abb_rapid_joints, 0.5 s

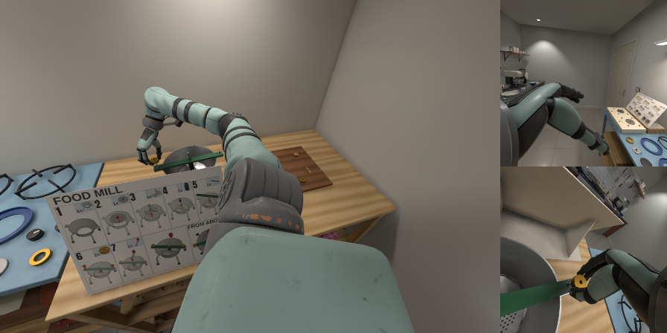R joints 28 73 -14 66 144 -109 -45, 431 -500 187, 0 0 -100, 32 95 0, 21, tips 13 21 104, 18 55 105, 4 55 105. L joints 29 123 18 132 -121 70 -72, 390 249 585, 70 -47 -54, -67 -69 -27, 81, tips 13 10 103, 18 -89 104, 3 -89 105. Torso joints 350. Base. Head -80 43. Camera 23 -83 625, 10 -72 -69, -98 -17 3
T_ROB_R: MoveAbsJ [28.4,73.2,-13.8,66.4,144.1,-108.5,-45.5], vmax, fine, tool0;
T_ROB_R: g_MoveTo 20.8;
T_ROB_R: Set_thumb [12.8,21.3,104.2];
T_ROB_R: Set_index [17.5,54.7,105.2];
T_ROB_R: Set_middle [3.8,54.8,104.8];
T_ROB_L: MoveAbsJ [29.2,123.0,18.1,132.4,-120.8,69.5,-72.3], vmax, fine, tool0;
T_ROB_L: g_MoveTo 80.6;
T_ROB_L: Set_thumb [12.7,10.3,103.3];
T_ROB_L: Set_index [17.8,-89.0,104.3];
T_ROB_L: Set_middle [3.4,-89.5,105.3];
Set_torso [349.9];
Set_base [0.0,0.0,0.0];
Set_head [-80.0,43.2];

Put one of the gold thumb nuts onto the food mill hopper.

T_ROB_R: MoveAbsJ [27.0,72.3,-13.4,66.6,142.8,-107.2,-46.7], vmax, fine, tool0;
T_ROB_R: g_MoveTo 6.3;
T_ROB_R: Set_thumb [13.8,31.3,102.3];
T_ROB_R: Set_index [17.5,46.9,103.2];
T_ROB_R: Set_middle [3.3,52.6,103.9];
Set_base [0.1,0.0,0.0];
